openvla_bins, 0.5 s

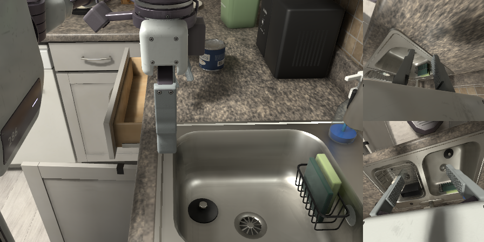R -19 -6 434, 0 82 58, -3 -57 82, 104. L 5 -101 880, 31 90 31, 79 -42 43, 40. Camera 681, 0 -82 -58

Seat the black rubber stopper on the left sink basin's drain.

129 128 128 128 128 128 255 147 186 79 161 164 178 98
